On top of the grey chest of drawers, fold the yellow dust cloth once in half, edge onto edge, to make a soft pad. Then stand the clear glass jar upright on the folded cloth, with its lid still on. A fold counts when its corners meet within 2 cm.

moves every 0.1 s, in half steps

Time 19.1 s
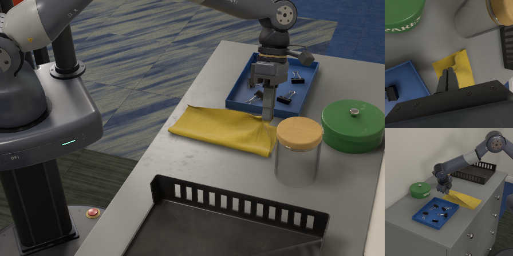C537 R533696523489589456461456419002e468602540

R526524501476494500500
R518518500482496500500
R510512499
R502508498498500500512
hold
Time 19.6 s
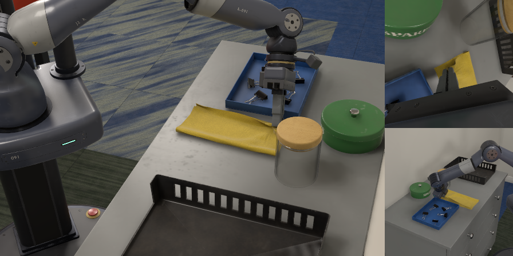C537 R539702523490581442464443427005e473612544

hold
hold
R500496502500500500504
R499476508
R499454514502500498522
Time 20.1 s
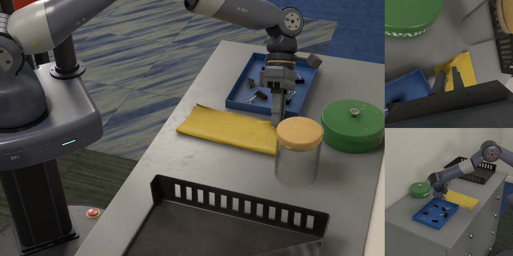C537 R539700524490581442464442427018e472611544

R488434517515500495500
R472428517529502495540
R447436509537504494540
R426454501537504494540
R414464498537504494540
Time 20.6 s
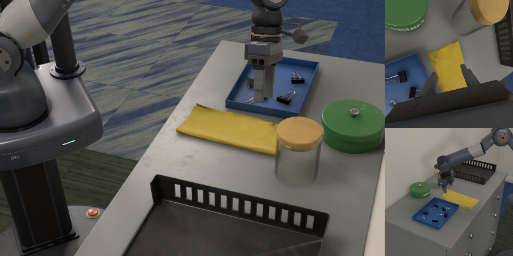C537 R529684527494593464460464416063e459588538

R412468498537504494540
R412470496537504494538
R416470494535502493500
R436478496526502497500
R458486498518502498500
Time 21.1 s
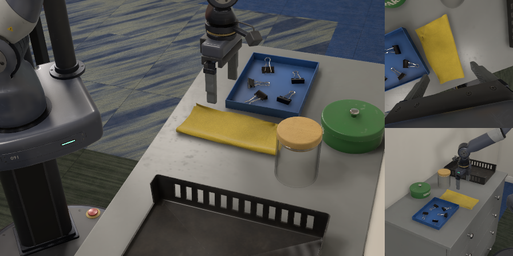C537 R508677526499600493457493410104e438569529

R476492500510502499500
R484494498506500501500
R492496499502500500500
hold
hold
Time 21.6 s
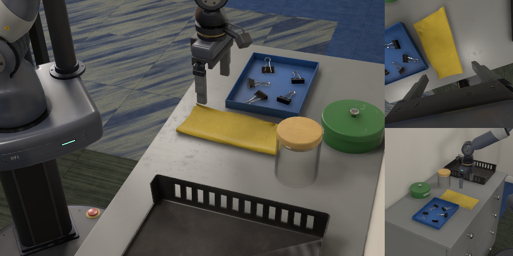C537 R503675526500600500456500410110e435567528

hold
R520510500500498500460
R546522500500498500460
R566534500500496500460
R578540500500496500460
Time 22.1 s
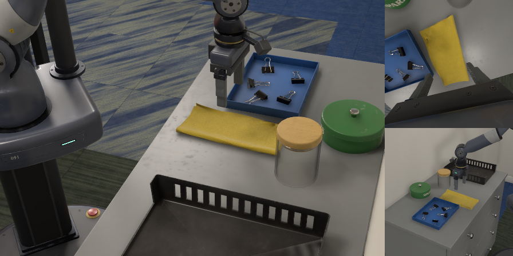C537 R512680526500600500457500410086e443573528

R586542500500496500460
R586542500500496500460
R580550500500496498460
R570554499
R548546501500498498500
